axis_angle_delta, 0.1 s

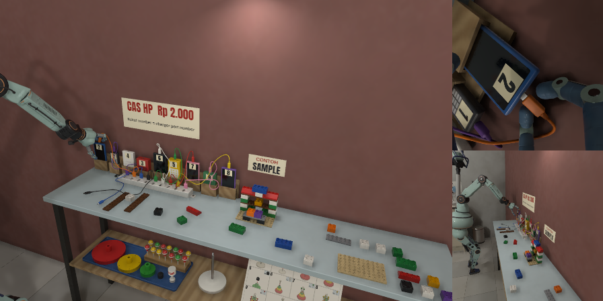R 630 -311 163, 83 -14 -55, 54 -9 84, 71, tips 0 -90 142, 18 9 137, -19 9 139. Base. Camera -873 -1182 829, 91 12 -39, 14 -99 4

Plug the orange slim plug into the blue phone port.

position: 0.0 0.0 0.0; gripper: 7.8; thumb: 0.0 0.3 0.2; index: 0.3 0.2 0.4; middle: -0.4 0.4 0.4
base: 0.0 0.0 0.0
